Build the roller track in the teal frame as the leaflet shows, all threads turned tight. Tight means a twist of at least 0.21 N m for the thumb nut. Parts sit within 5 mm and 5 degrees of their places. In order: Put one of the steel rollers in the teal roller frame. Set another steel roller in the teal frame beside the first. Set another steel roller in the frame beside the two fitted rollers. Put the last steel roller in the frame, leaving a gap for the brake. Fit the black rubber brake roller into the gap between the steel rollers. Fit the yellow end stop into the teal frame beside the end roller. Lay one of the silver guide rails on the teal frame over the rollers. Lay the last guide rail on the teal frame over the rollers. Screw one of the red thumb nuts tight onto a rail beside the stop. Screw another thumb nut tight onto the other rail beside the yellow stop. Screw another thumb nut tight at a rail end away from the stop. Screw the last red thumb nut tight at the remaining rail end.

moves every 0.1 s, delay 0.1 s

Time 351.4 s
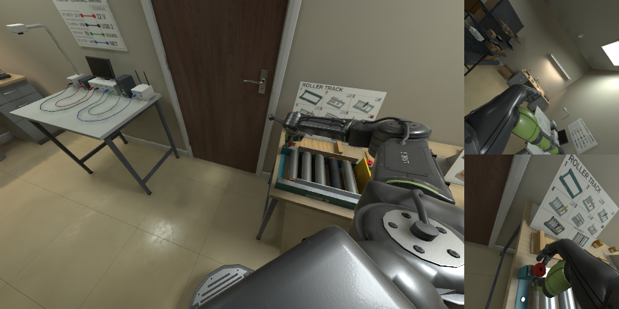C546 R579636399500600500568500574034t514523624i524571625m506571625r490541560l478540554e600562319 L386501276472497596596502528096t515512623i521394624m504394625r487393622l472396602e379529185 E474547

R500496516i500499500r500499505l501499503
R488497515t502507500r500499503
R479498499t503512499r500500502
R478499480t502509499l500500502
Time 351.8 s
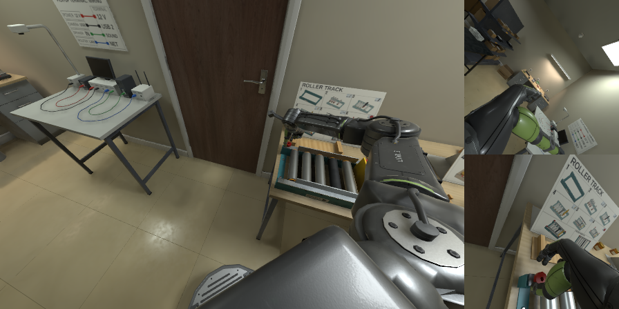C546 R577635404499600500567500574036t514520625i524571625m506571625r490540565l479539558e596563322 L386501276472497596596502528096t515512623i521394624m504394625r487393622l472396602e379529186 E474547

R493499474t500502500
R511498477t500499500
R521500477t500498500
R523500480m497487498
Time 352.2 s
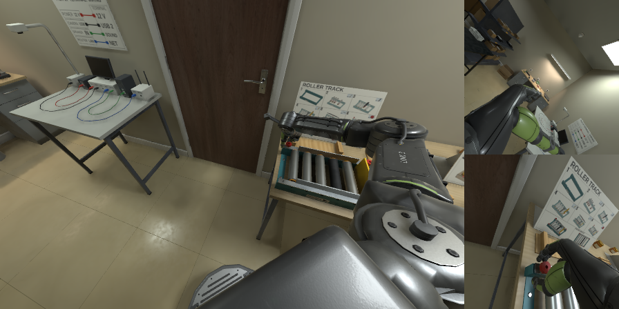C546 R576635395500600501567499574039t515524624i525574626m508582627r490540566l478539559e603562316 L386501276472497596596502528096t515512623i521394624m504394625r487393622l472396602e379529185 E474547

R525501496t500499500m498487498
R523500516i497489498m500496499
R507499524i499496499m501501500
R488499521i500499500e482502516
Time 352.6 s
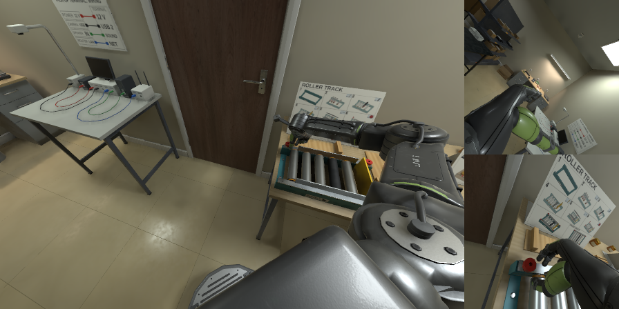C546 R585635398500600500568500574031t515523624i524570625m506568625r490541566l478539559e602562317 L386500276472496596596502528096t515512623i521394624m504394625r487393622l472396602e379529186 E474547

R479499519i500501501e480501516
R475498517
R471498501t514508501
R475499483t514513500
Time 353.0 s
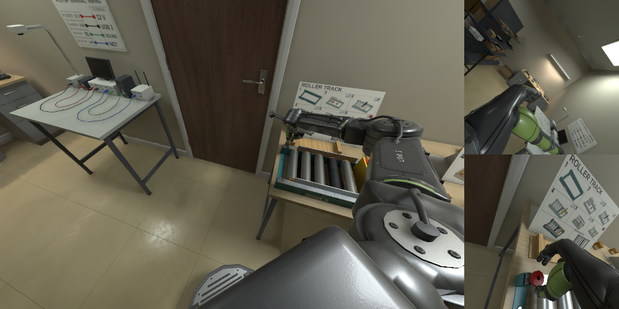C546 R577635404499600500567501574039t510516625i524571626m507570625r490541566l478539559e596563323 L386500276472497596596502528096t515512623i521394624m504394625r487393622l472396602e379529186 E474547

R492500476t504505500
R511498478t499500500
R522500477m498495499
R525501479m497488498
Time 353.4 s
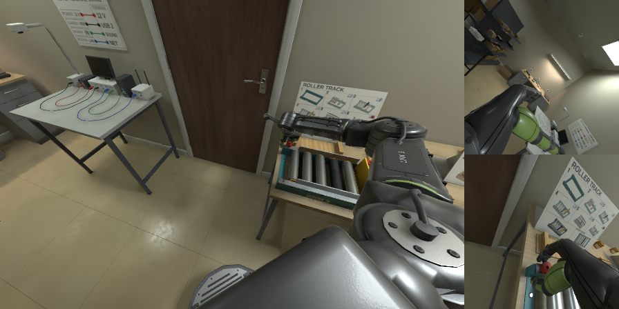C547 R575635396500600501567499574038t517524624i524572626m509582627r490541566l478539559e603562316 L386501276472497596596502528096t515512623i521394624m504394625r487393622l472396602e379529184 E474547

R526501495t499499500m498486497
R523500515i498489498m500496499
R507499524i499495499m500501500
R489500521i500499500
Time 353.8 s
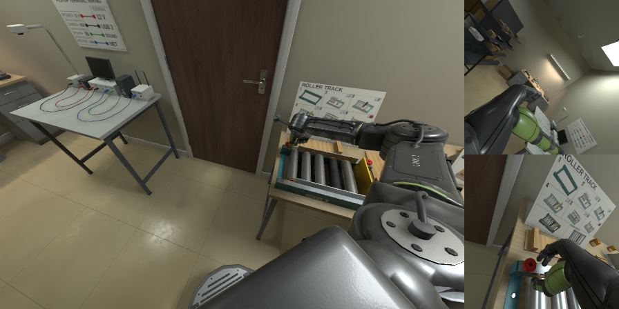C546 R585635398500600500568500574031t515523624i523570625m506568624r490541566l478539559e602562318 L386500276472496596596502528096t515512623i521394624m504394625r487393622l472396602e379529186 E474547

R480499519i500501501m500502501e480502516
R476498516t508503500i500502500e479501517
R471498501t514507501
R474499484t514513500
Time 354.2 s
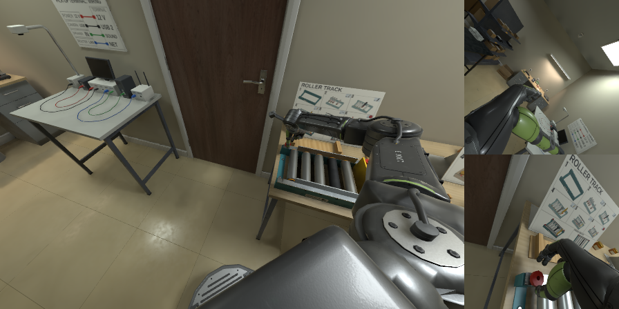C546 R577636404499600500567501574039t511516625i523570625m506571626r490541566l478539559e596563323 L386501276472497596596502528096t515512623i521394624m504394625r487393622l472396602e379529186 E474547

R492499476t504505500
R511498477t499501500
R522499477t497499500m499495498
R524500479m498487497
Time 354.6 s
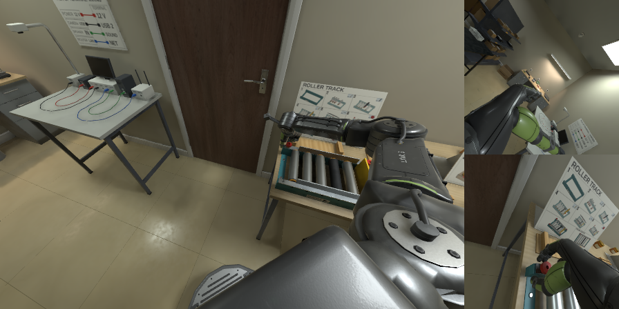C547 R575635395500600501567499574039t517524625i524574626m508582628r490541566l478539559e603562316 L386501276472497596596502528096t515512623i521394624m504394625r487393622l472396602e379529184 E474547

R526501495i498493500m498486497
R523500515i498489499m500496499
R507499524m500501500
R489500522i500499500
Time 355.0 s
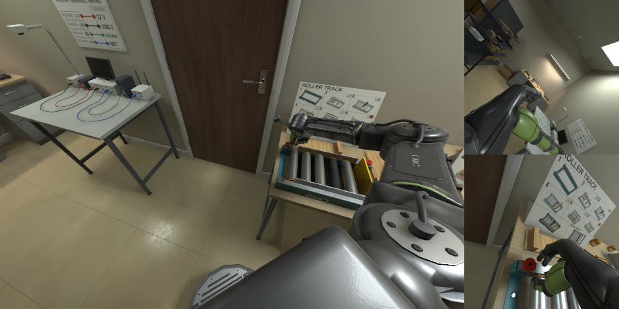C546 R585636398500600500568500574031t515523624i523570625m506568625r490541566l478539559e602562318 L386500276472496596596502528096t515512623i521394624m504394625r487393622l472396602e379529186 E474547

R480499519i500501500m500502501
R475498516t508503500
R470498501t514507501e489500508
R474498484t515513500e500496501
